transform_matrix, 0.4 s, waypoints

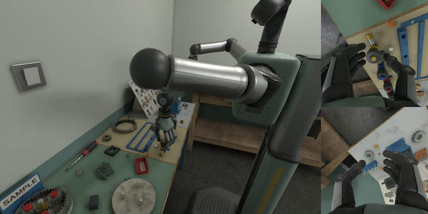R 471 -363 174, 0 -1 -100, 33 94 -1, 43, tips 0 -31 145, 23 28 146, 0 29 147, -23 29 146. L 395 229 74, -1 1 -100, 97 -26 -1, 42, tips 0 30 145, 23 -29 147, 0 -30 147, -23 -29 146. Base. Camera 120 790 553, 43 -80 -42, -88 -48 3
right matrix: -0.944 0.331 0.000 0.471 0.330 0.944 -0.012 -0.363 -0.004 -0.011 -1.000 0.174; gripper: 0.043; thumb: 0.000 -0.031 0.145; index: 0.023 0.028 0.146; middle: 0.000 0.029 0.147; ring: -0.023 0.029 0.146
left matrix: 0.260 0.966 -0.006 0.395 0.966 -0.260 0.009 0.229 0.008 -0.008 -1.000 0.074; gripper: 0.042; thumb: 0.000 0.030 0.145; index: 0.023 -0.029 0.147; middle: 0.000 -0.030 0.147; ring: -0.023 -0.029 0.146
base: 0.000 0.000 0.000

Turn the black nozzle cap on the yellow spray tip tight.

right matrix: -0.944 0.330 0.000 0.471 0.330 0.944 -0.011 -0.363 -0.004 -0.011 -1.000 0.174; index: 0.023 0.029 0.146; middle: 0.000 0.029 0.146
left matrix: -0.584 0.812 -0.006 0.395 0.812 0.584 0.007 0.231 0.009 0.000 -1.000 0.074; gripper: 0.043; thumb: 0.000 0.031 0.145; middle: 0.000 -0.029 0.147
